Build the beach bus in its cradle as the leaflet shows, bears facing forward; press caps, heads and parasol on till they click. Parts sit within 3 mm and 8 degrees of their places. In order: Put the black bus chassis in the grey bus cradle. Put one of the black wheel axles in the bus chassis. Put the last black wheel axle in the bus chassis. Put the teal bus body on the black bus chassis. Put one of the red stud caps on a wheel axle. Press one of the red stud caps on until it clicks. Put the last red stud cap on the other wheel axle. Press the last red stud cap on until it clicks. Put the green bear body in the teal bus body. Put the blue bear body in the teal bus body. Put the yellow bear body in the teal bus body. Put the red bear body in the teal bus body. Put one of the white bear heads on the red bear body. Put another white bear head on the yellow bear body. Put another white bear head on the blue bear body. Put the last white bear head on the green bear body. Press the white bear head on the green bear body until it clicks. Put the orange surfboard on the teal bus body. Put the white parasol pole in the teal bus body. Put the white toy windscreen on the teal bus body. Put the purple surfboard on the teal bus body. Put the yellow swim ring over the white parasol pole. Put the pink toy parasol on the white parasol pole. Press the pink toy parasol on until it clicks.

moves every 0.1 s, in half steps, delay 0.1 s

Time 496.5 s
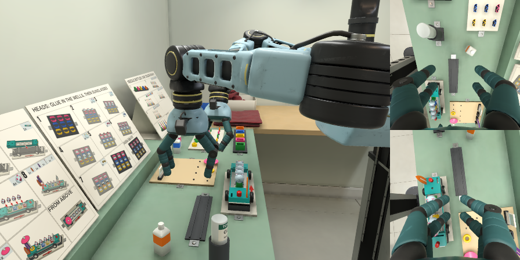C516 R511572459490591461404501528018t518483631i519517631m481517631r481483631e561500541 L495562392500600500401500516069t519543631i519457631m481457631r481543631e542510332

R429500615499508503500e522524532
R429500615499508503500e518522526
R430500614498508501500
R430500614499508503500
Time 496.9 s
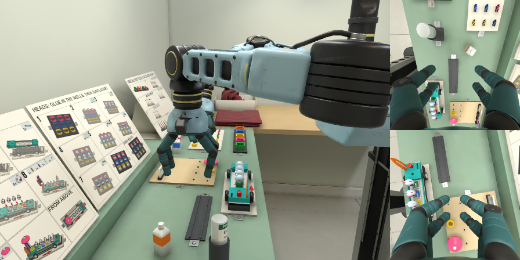C516 R499572478488591460405501532018t518483631i519517631m481517631r481483631e565504547 L495562392500600500401500516069t519543631i519457631m481457631r481543631e542510332

R430500614501508502500
R430500614501508502500
R430500612501508502500
R434502611498508501500
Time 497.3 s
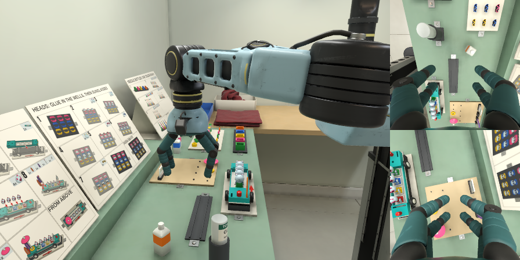C516 R487572498486590460407501536018t518483631i519517631m481517631r481483631e565509548 L495562393500600500401500516069t519543631i519457631m481457631r481543631e542510332

R437508603499508503500
R445516590499508503500
R461528563
R476534539501506502500
